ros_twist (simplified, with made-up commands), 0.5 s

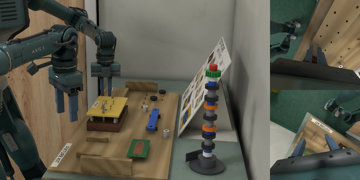R 347 -221 157, 0 0 -100, -70 71 0, 66. L 359 233 62, 0 -1 -100, 97 26 0, 16. Base. Camera 669 -1205 557, -13 94 -31, 99 14 1

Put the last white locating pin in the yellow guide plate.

right_twist: {linear: {x: 0.000, y: 0.000, z: 0.000}, angular: {x: 0.00, y: 0.00, z: 0.00}}
right_gripper: {position: 0.066}
left_twist: {linear: {x: 0.000, y: -0.001, z: -0.018}, angular: {x: 0.00, y: 0.00, z: 0.00}}
left_gripper: {position: 0.016}
cmd_vel: {linear: {x: 0.000, y: 0.000}, angular: {z: 0.000}}
